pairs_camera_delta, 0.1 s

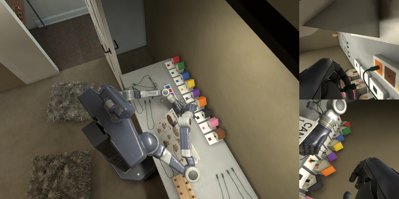R 316 91 1346, 66 23 71, -18 -88 45, 12, tips 17 28 106, 17 66 108, 6 44 74, -10 40 66, -21 39 60. L 295 95 1597, 84 24 48, -2 -88 47, 1, tips 17 -35 106, 19 -56 108, 6 -45 63, -10 -43 56, -22 -42 51. Base. Camera 1607, -3 -45 -89

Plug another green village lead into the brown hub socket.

R: position x=+0 y=+0 z=+0 rotation rx=+0.0 ry=+0.1 rz=+0.0 grip=+1 thumb thumb_x=-1 thumb_y=+0 thumb_z=+0 index index_x=+0 index_y=+0 index_z=+0 middle middle_x=+0 middle_y=+0 middle_z=+0 ring ring_x=+0 ring_y=-1 ring_z=+0 little little_x=+0 little_y=+0 little_z=+0 | L: position x=+2 y=+8 z=+11 rotation rx=+0.9 ry=+0.9 rz=-0.5 grip=-1 thumb thumb_x=+1 thumb_y=-9 thumb_z=-4 index index_x=+2 index_y=+8 index_z=-4 middle middle_x=+0 middle_y=+0 middle_z=+1 ring ring_x=+0 ring_y=+0 ring_z=+0 little little_x=+1 little_y=+0 little_z=+0 | base forward=+0 left=+0 turn_left=+0.0
